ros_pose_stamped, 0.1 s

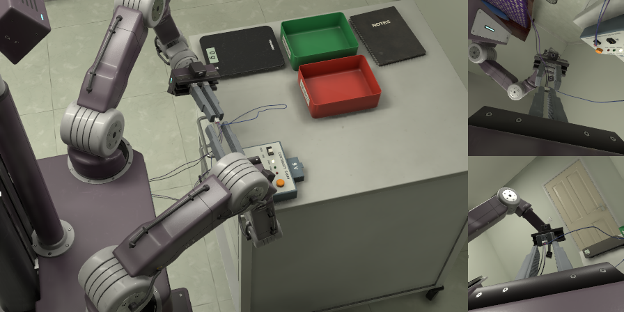R 335 208 829, -18 95 24, 93 24 -27, 30. L 335 236 850, 21 -98 0, 94 20 -26, 10. Camera 142 -792 2083, 13 59 -80, 97 -23 -1
right_pose: {position: {x: 0.3346, y: 0.2077, z: 0.8289}, orientation: {x: -0.457, y: -0.415, z: -0.414, w: 0.669}}
right_gripper: {position: 0.0298}
left_pose: {position: {x: 0.3346, y: 0.2362, z: 0.8501}, orientation: {x: 0.369, y: 0.605, z: -0.513, w: 0.484}}
left_gripper: {position: 0.0103}

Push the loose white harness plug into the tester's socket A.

right_pose: {position: {x: 0.3346, y: 0.2110, z: 0.8301}, orientation: {x: -0.457, y: -0.415, z: -0.414, w: 0.669}}
left_pose: {position: {x: 0.3346, y: 0.2361, z: 0.8500}, orientation: {x: 0.369, y: 0.605, z: -0.513, w: 0.484}}
left_gripper: {position: 0.0000}
